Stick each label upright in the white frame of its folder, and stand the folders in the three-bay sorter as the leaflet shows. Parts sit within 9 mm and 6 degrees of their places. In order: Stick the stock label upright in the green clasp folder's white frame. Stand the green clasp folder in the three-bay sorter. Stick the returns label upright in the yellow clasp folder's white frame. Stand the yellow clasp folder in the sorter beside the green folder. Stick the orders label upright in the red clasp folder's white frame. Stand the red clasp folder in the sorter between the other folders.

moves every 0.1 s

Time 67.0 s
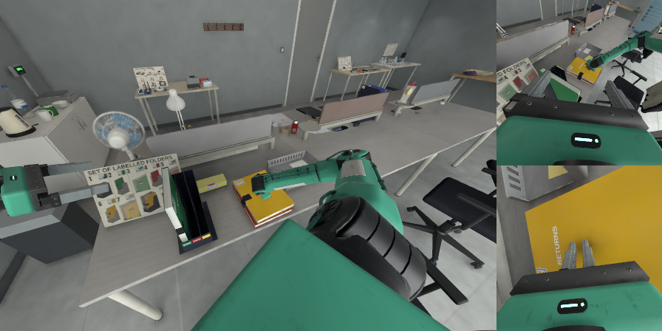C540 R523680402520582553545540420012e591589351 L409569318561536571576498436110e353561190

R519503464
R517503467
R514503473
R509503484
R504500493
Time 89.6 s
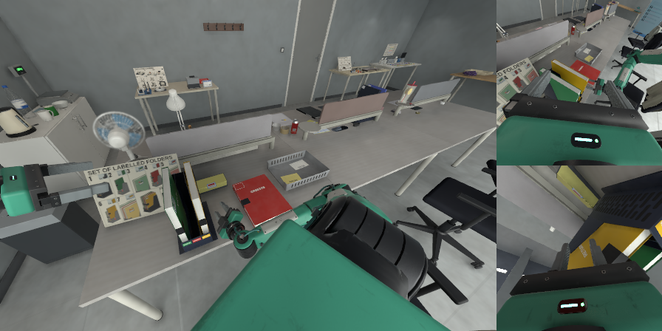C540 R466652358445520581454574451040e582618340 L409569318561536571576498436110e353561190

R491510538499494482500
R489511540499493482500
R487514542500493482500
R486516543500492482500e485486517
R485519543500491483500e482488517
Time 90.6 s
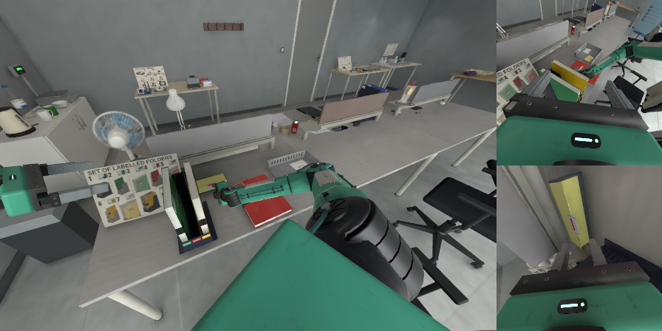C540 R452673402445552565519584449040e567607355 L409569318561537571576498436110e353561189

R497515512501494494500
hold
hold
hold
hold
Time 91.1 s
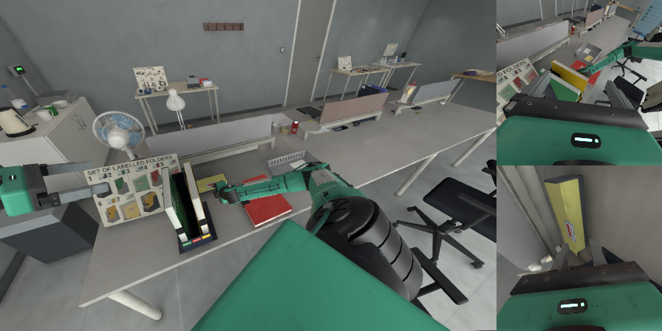C540 R451677405444555562526583451040e564607355 L409569318561536571576498436110e353561189

hold
hold
R500499498
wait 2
R494500503499501504487
R489502506499502507500
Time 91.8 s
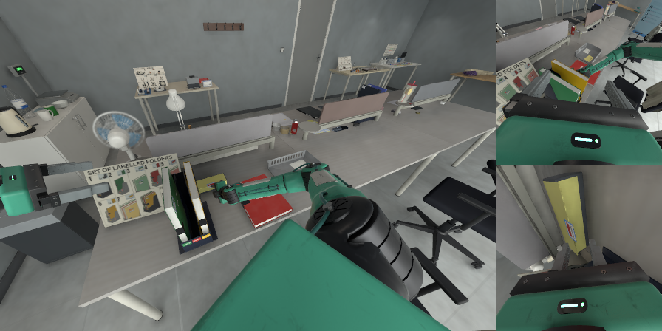C540 R449677406443553562523583450028e564608355 L409569318561536571576498436110e353561189

R486503509499502509500
R485503509499502510500
R487503510499502508500
R489502510499502505500
R491500511500501503500
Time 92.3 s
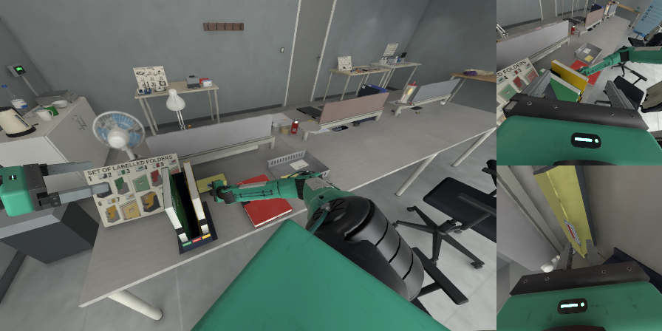C540 R442679412439547564510585448027e558615352 L409569318561536571576498436110e353561189

R493499509
R496499505
hold
hold
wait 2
R500499499500500500473
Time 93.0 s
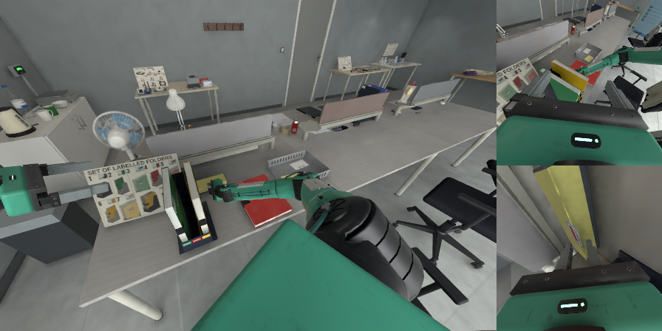C540 R441680414438546564509585448027e556616352 L409569318561536571576498436110e353561189

hold
hold
hold
hold
R500498500498500504500
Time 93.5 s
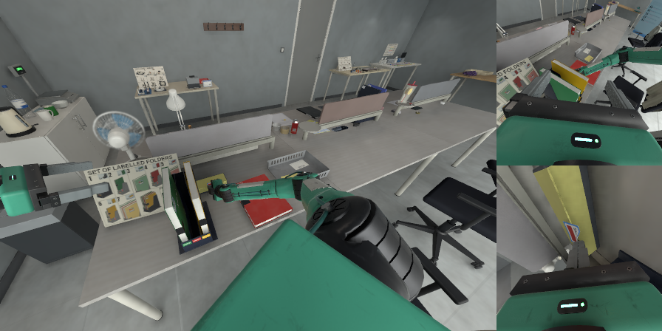C540 R441680414438546564510585448000e556616352 L409569318561536571576498436110e353561189

R501497499497500508500
R502497499496500509500
R501496499496500509500e503507494
R500489500497500507500
R500484500498500504500
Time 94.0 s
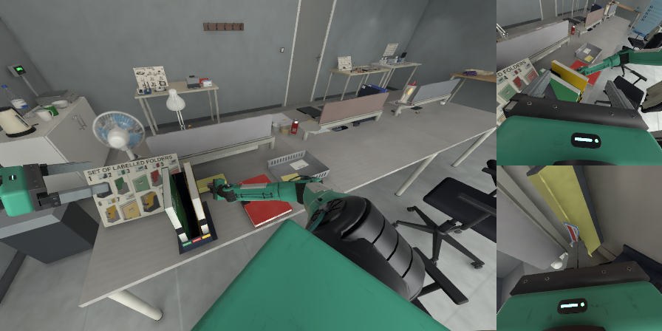C540 R441677415432541561498582443000e559619349 L409569318561536571576498436110e353561189

R500487500
R500494499
hold
hold
R509485498500504497500
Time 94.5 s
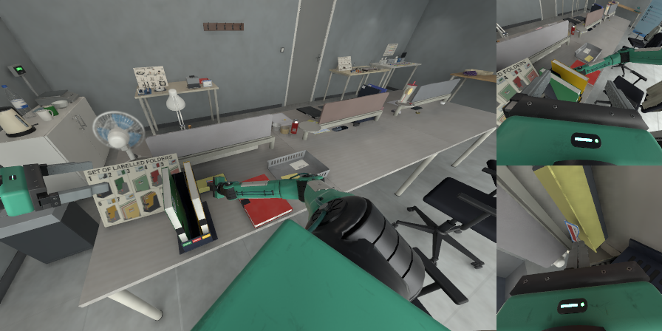C540 R441674415431540561497581442000e560617350 L409569318561536571576498436110e353561189

R518471497500507492500
R526462499499509488500
R528462500497508484500
R528468503495506482500
R526477506492503482500
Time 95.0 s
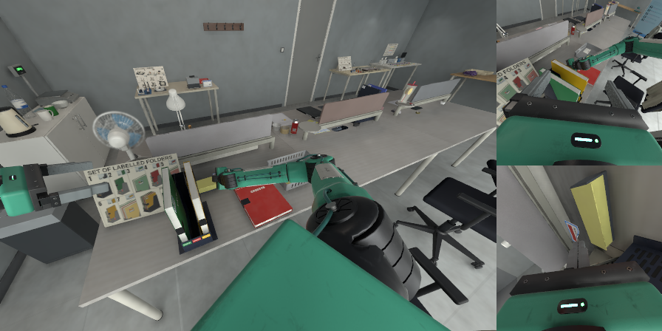C540 R453658415450556566507579439000e567598359 L409569318561536571576498436110e353561189

R523488509490500483500
R521496511488497484500
R520505511486495486500
R520512512485494489500
R520520511484493492500
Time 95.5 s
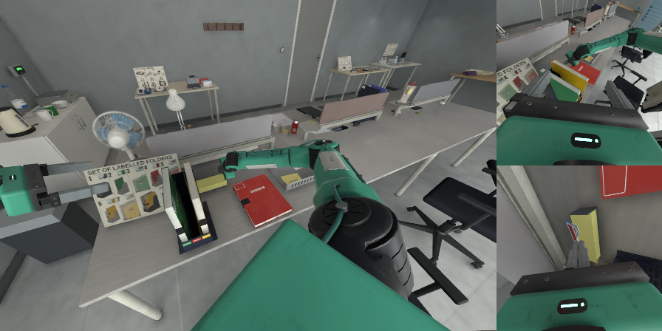C540 R464658421465580549529559424000e567587363 L409569318561536571576498436110e353561189

R521525510483492495500
R525530507482492498500
R527531505483493502500
R525527502486495504500
R521520499490497505500
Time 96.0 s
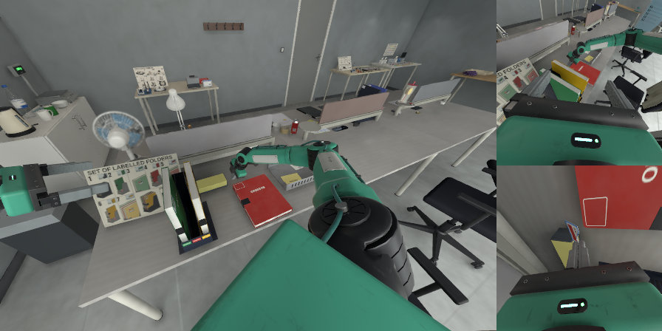C540 R476674425462590518540534415000e567589362 L409569318561537571576498436110e353561189

R512510498
hold
R499498498500500500500
hold
hold
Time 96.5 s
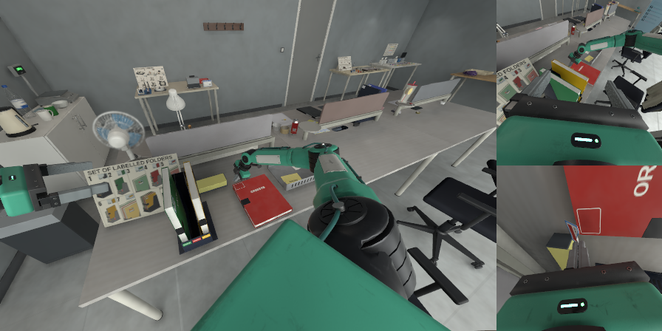C540 R479676425459590514540532414000e568590361 L409569318561536571576498436110e353561189

R501507497499500499500
R502515495497500498500
R502514494494500496500
R501507495492500495500
R501503495491500495500
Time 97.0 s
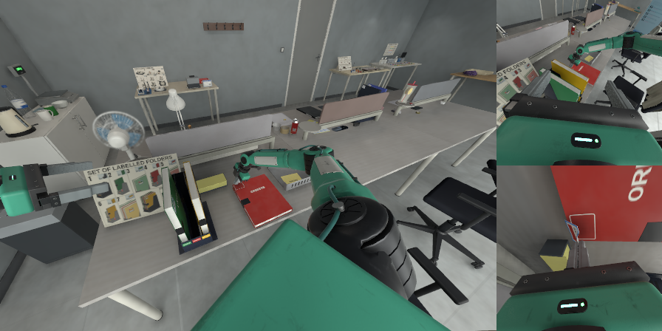C540 R480682423463593507542523412000e563593362 L409569318561537571576498436110e353561189

R502503495490500495500
R502504495490500495500
R502505495490500495500e476504503
R502505495491500495500
R501504497492500495500
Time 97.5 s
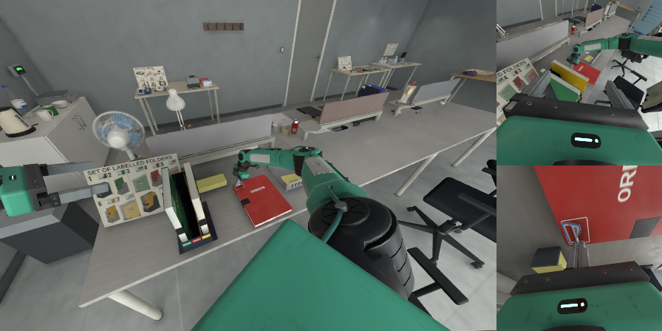C540 R481685421471595489543503410000e554595363 L409569318561537571576498436110e353561189

R501504497492500496500
R501503497493500496500
R501504497495500498500
R501504497498500499500
R501503498
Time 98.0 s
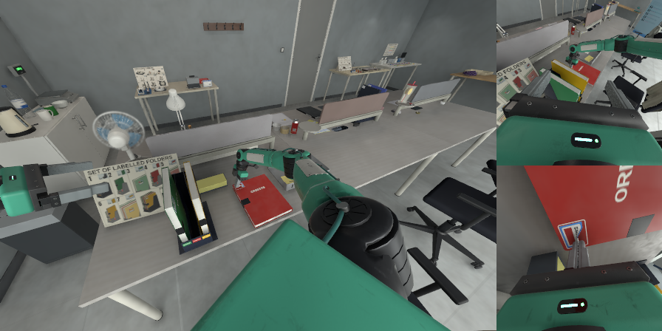C540 R481687421475595479543492410000e546598363 L409569318561536571576498436110e353561189

R501503498500500499500
hold
hold
R500499499
hold
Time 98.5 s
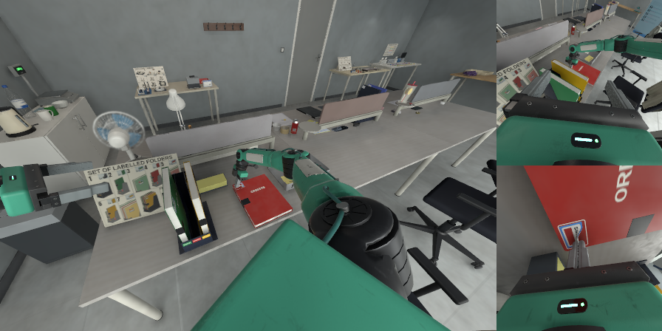C540 R481687421476595479543491410000e545598363 L409569318561536571576498436110e353561189

hold
hold
R500499499500500500514
hold
hold
hold
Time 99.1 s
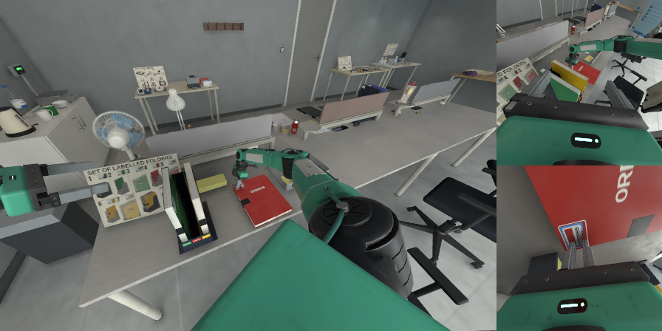C540 R481688421476595479543490410014e545598363 L409569318561536571576498436110e353561189

hold
R501501498
R501504497
R502504497
hold
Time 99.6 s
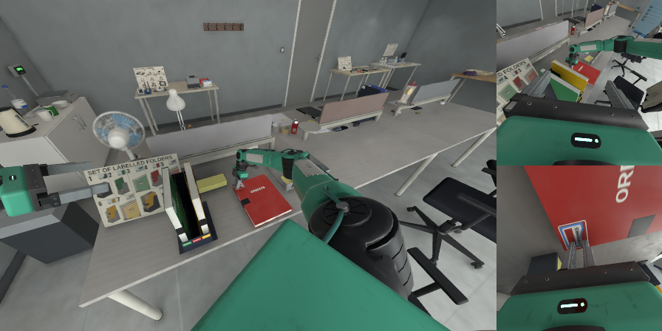C540 R481688421476595479543491410015e545599363 L409569318561536571576498436110e353561190

R502501496
R502497495
R503496490
R504497486500500500500
R504500488
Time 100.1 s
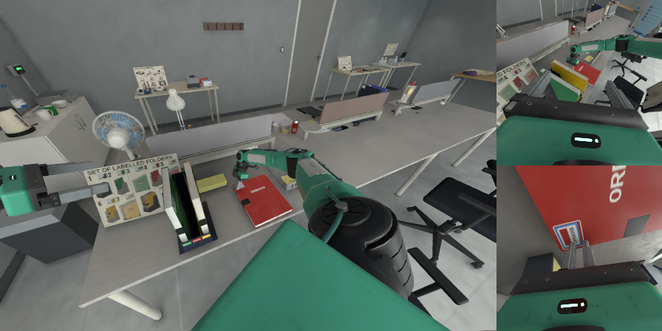C540 R482687418476595479543491410014e550597363 L409569318561536571576498436110e353561189

R502503493
R502498497
R503492496501500501500
R513490493504500504500
R525493487508500507500
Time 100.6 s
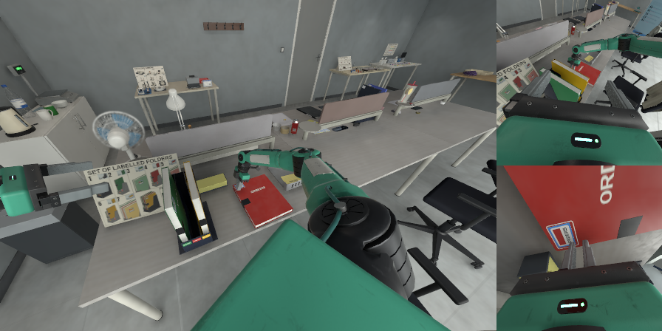C540 R485686415474595482543494410014e558596362 L409569318561536571576498436110e353561189

R535495482511500509500
R539495480512500511500e560477486
R540494479513500512500
R540494478513500512500
R539495479513499512500
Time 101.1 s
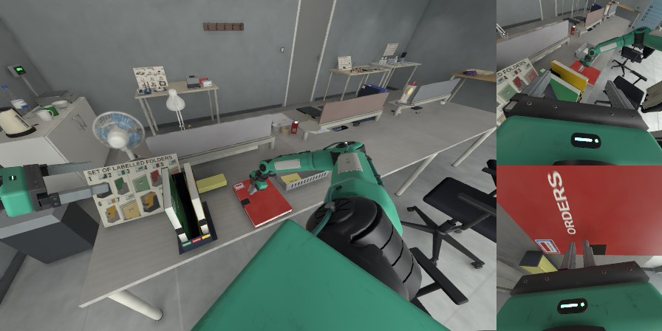C540 R504684406457590503541523412014e588583354 L409569318561536571576498436110e353561189

R537495481512500511500
R528500485509500508500
R517506490505500505500
R507510495
R502510498501500501500
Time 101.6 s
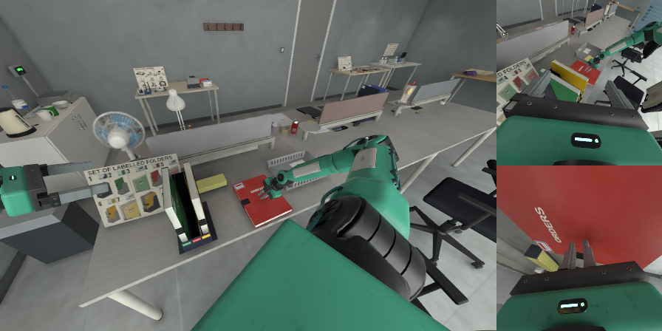C540 R516686400446583515538539416014e598576349 L409569318561536571576498436110e353561190

R500506499
R501503497
R505503489
R509503479
R513503472
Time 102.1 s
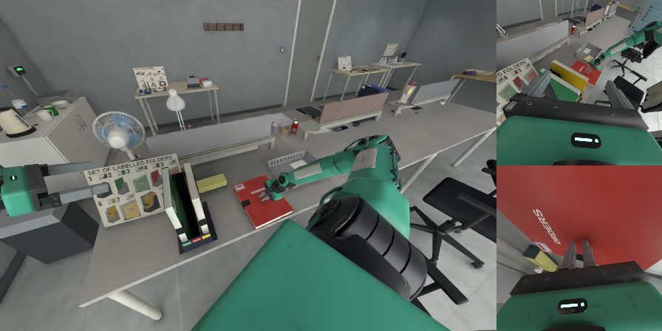C540 R518687396446582516537541417013e600575349 L409569318561536571576498436110e353561190

R514502468
R514502469
R511502474
R507502483
hold
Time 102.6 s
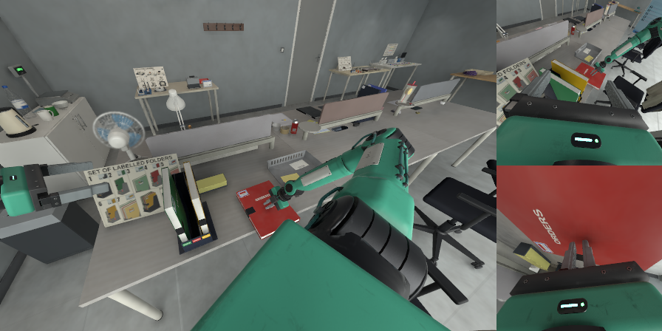C540 R523687384446582516537541417014e603569347 L409569318561536571576498436110e353561190

R501494496
R501484497
R500477499
R500478499
R500485499
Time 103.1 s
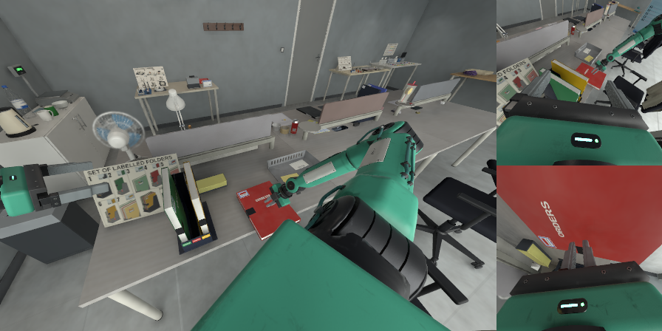C540 R523680384446583515538540416014e605563346 L409569318561536571576498436110e353561189

hold
hold
hold
R504496494504501502540
R508493488509502504540
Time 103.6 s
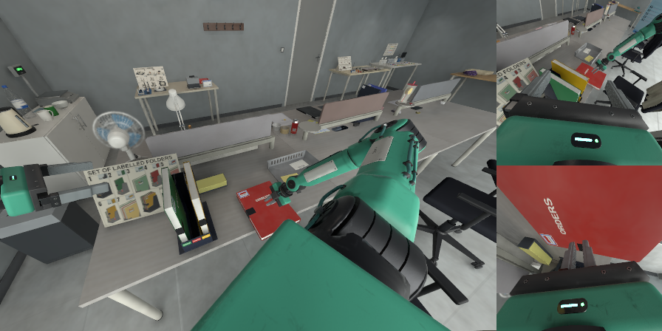C540 R524678383445582517537542417018e605561345 L409569318561537571576498436110e353561189

R509492486509502505540
R506493489508502503525
R504495491507502502500e495491504 Le500502502
R505496491507502502500e495492504
R506495489508502502500
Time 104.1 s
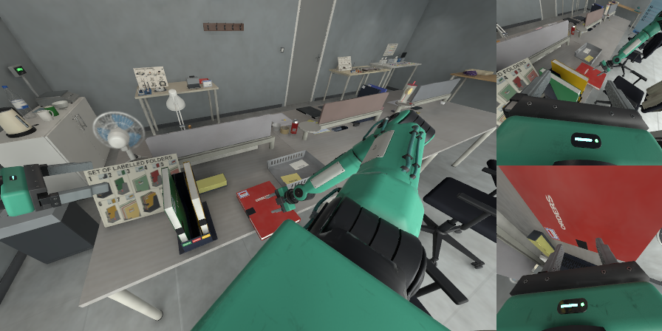C540 R527675378442575531531555423065e605555345 L409569318561537571576498436110e353562190

R505491484511504502500
R506488478515506502500
R506489473517507500500
R504490472517508499500
R501494471516509498500
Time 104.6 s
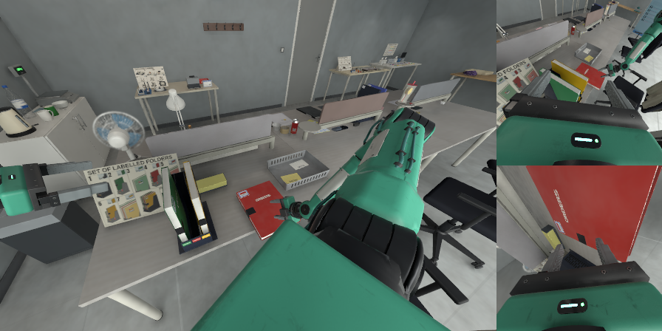C540 R530670367446564554523574437065e605555346 L409569318561536571576498436110e353561190

R498497471516510497500
R496502470516510496500
R495506469516511497500
R494512468516511498500
R492517467516511498500
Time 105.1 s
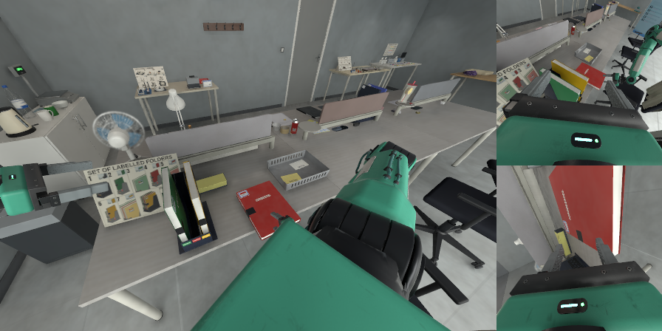C540 R528673351462548579518588456065e606582341 L409569319561537571576498436110e353561190

R491522467516511500500
R491526467516511501500
R493525471513509502500
R495521477510507502500e485545474
R497513487506504501500
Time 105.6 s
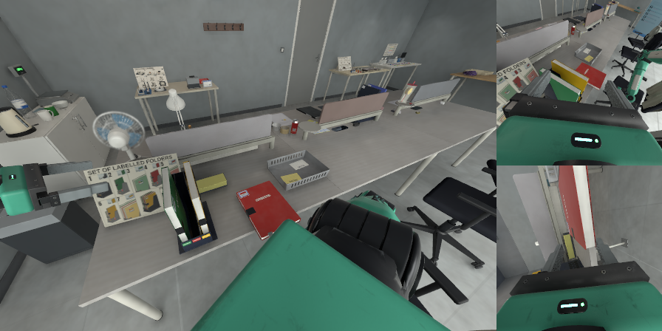C540 R524686337476526594511596476065e600617325 L409569319561536571576498436110e353561190

hold
R500500499
R501499499
hold
hold
R498507507502500502500
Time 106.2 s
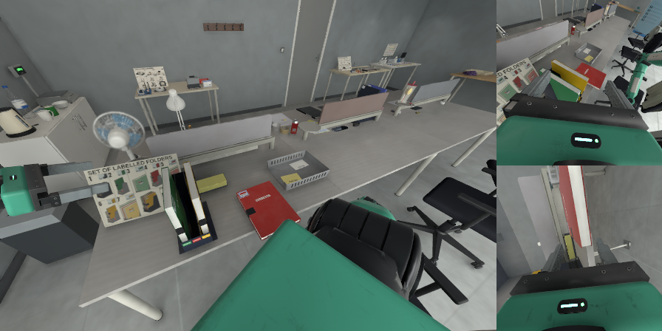C540 R524687335477524594511597478065e599620323 L409569319561536571576498436110e353562190

R496514516505500503500
R495514521505500503500
R495510522503500502500
R495506523
R494502523501500500500
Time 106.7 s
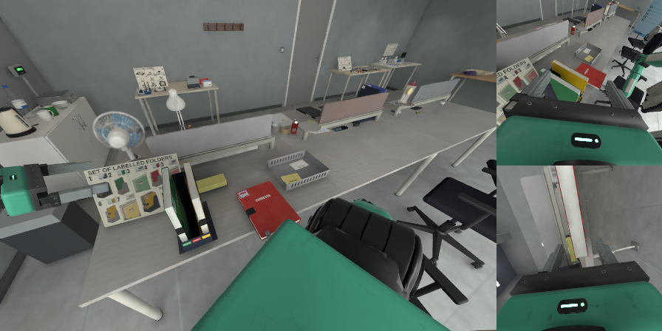C540 R521693346477517596507598484065e596622324 L409569319561536571576498436110e353562190

R495500521
R496500517
R498499510
R499499503
hold
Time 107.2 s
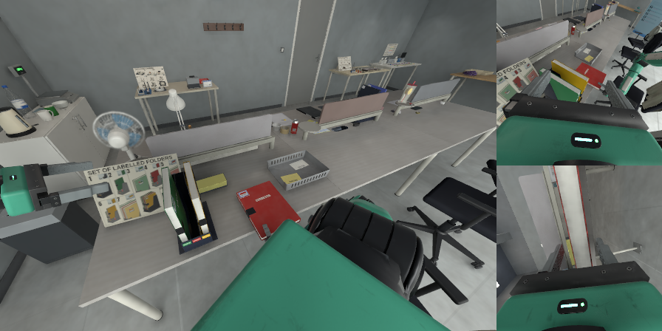C540 R519694354477517596507599485065e595621326 L409569319561536571576498436110e353562190

hold
R500499499500500500460
R500499499500500500460
R500499499500500500460
R501499499500500500466
hold
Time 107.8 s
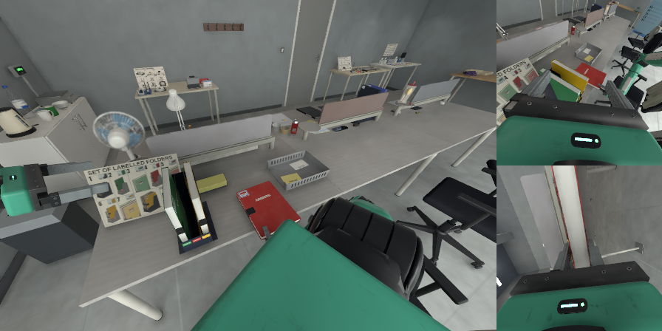C540 R519693354477515596506599486033e595622326 L409569319561536571576498436110e353562190

hold
R500493500
R499478502
R501470502496496498500
R507472500497491498500
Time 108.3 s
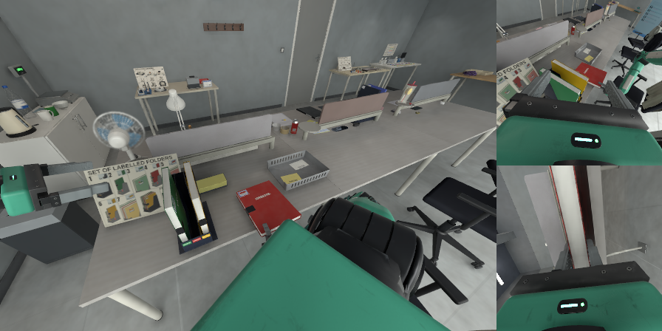C540 R519686354475514596506599487030e597617329 L409569319561536571576498436110e353562190

R514481496497486498500
R518491493497483498500
R520496493499481499500
R520499493500481500500
R521499496500481500500
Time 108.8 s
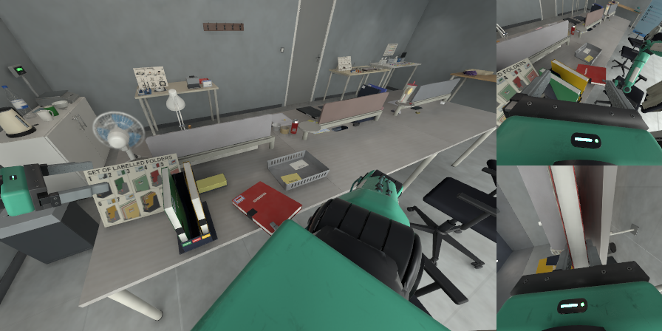C540 R528681352447517583512599488028e605598335 L409569319561536571576498436110e353562190

R520498497500482500500
R520498498500483499500
R519499500500483500500
R518499502500482500500
R517499503500482500500
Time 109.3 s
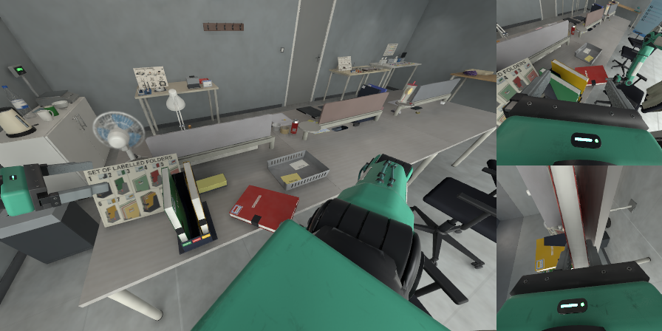C540 R538681352421517560515599493028e607585339 L409569319561537571576498436110e353562190

R517499504500483500500
R516499506500483500500
R514499508500482499500
R514499509500482499500
R512499509500483500500
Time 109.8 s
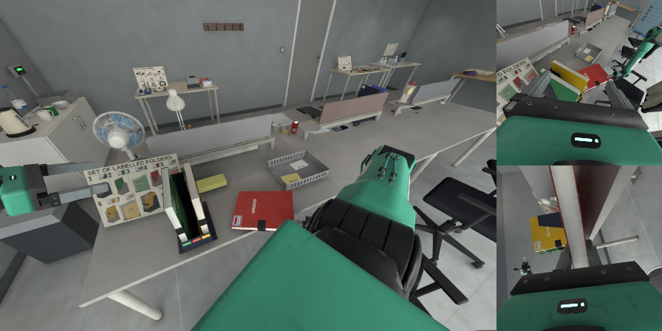C540 R546681355406517529517599499028e606580341 L409569318561537571576498436110e352562190

R511499510500483500500
R509499512500482499500
R509499514500482499500
R507500516500483500500
R506500519500483500500
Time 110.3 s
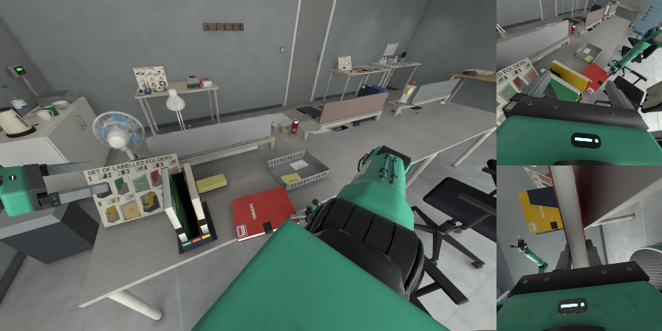C540 R551681362401516495516599504028e605582342 L409569318561537571576498436110e352562190

R506499519500485499500
R505499515500489499500
R503500508500493499500
R501499502
hold
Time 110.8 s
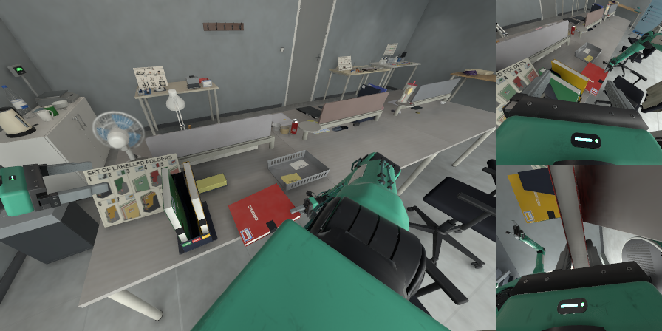C540 R553681369404516476515599507028e602588343 L409569318561537571576498436110e352562189

hold
hold
R502509501500501499536
R504519502500503499500e492519498
R504524502500504498500
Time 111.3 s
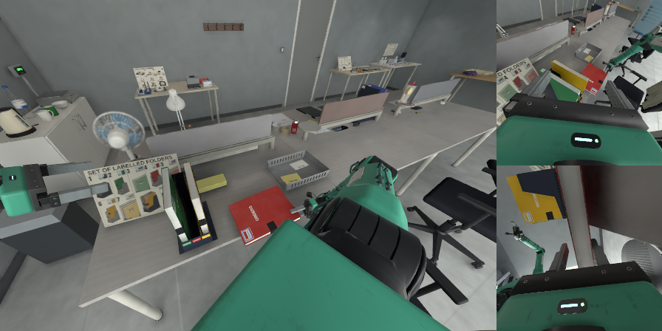C540 R553685369404516478515599507056e600592342 L409569318561537571576498436110e353562190

R505522502500504499500
R508517496500506499500
R512511490500509499500
R517505482500512499500
R517501478500515500500
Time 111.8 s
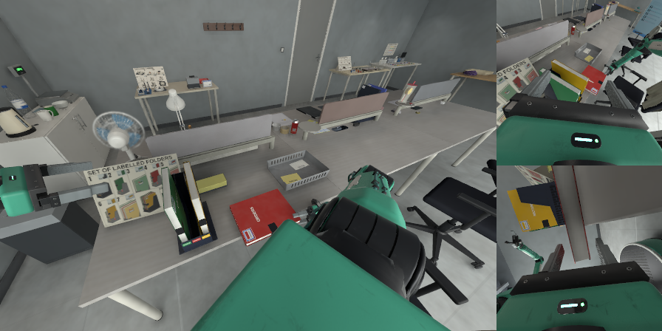C540 R559694367402517491517598504064e601598339 L409569318561536571576498436110e353562189

R507498477499517500500
R493497478499518499500
R479497479498518498500
R471497480498518497500
R467497480498519497500
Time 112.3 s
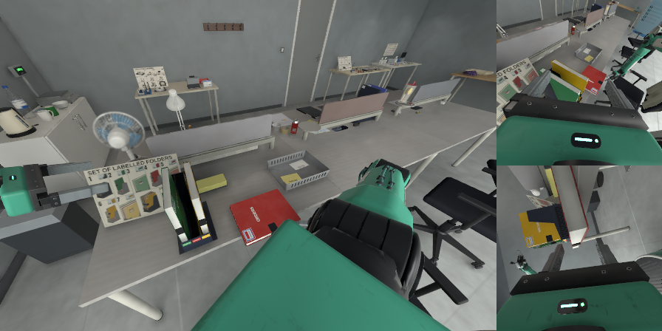C540 R553693356405520522519598496064e607590337 L409569318561536571576498436110e352562190

R467497481498519497500
R466498484499519499500
R464499487500519500500e498514496
R463500489500519501500
R463500491500519502500
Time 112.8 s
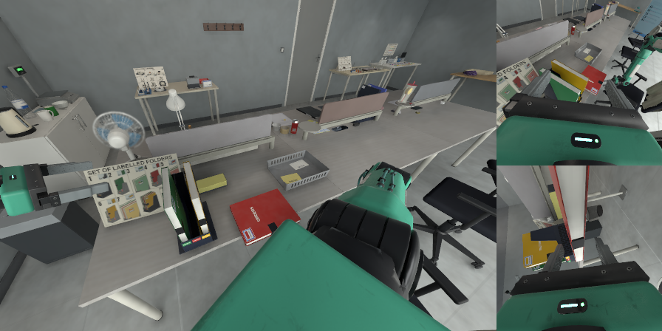C540 R535693349418522553518597487064e607593335 L409569319561537571576498436110e353561190

R464500491500519502500
R465499493500518502500
R468499503500515502500
R472500512501511502500
R477501518502507502500
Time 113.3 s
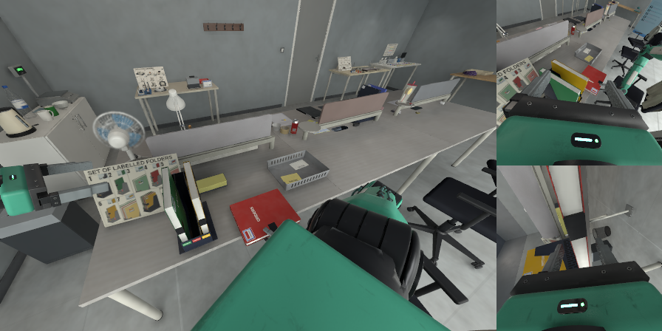C540 R518693349436520575510598483064e604608329 L409569319561536571576498436110e353561190

R483501518502505502500
R491500512
R497499503
hold
hold
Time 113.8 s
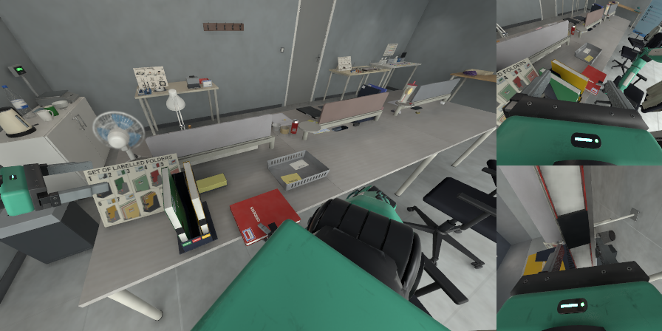C540 R513694354439517578507598484064e602612328 L409569319561536571576498436110e353561190

R500499499500500500460
R500499499500500500460
R500499499500500500460
R501499499500500500463
R501500499
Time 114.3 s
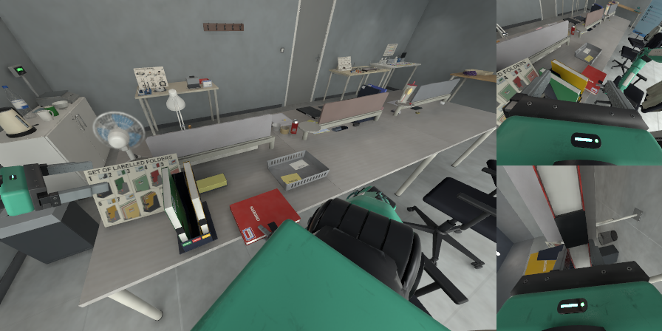C540 R513693355439514578506599486034e601612328 L409569319561536571576498436110e353562190

R500488501
R498474503495499498500e505473516
R494463506491499498500e506461523
R488457507488499499500
R479451507494499507500
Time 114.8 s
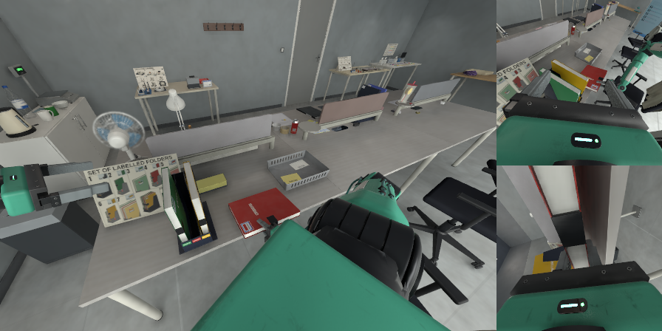C540 R510679357439522576507597477028e604600335 L409569319561537571576498436110e353562190

R471448504501500514500
R468449503504501517500
R469448504505502518500
R470450504505502519500
R471449504504502519500
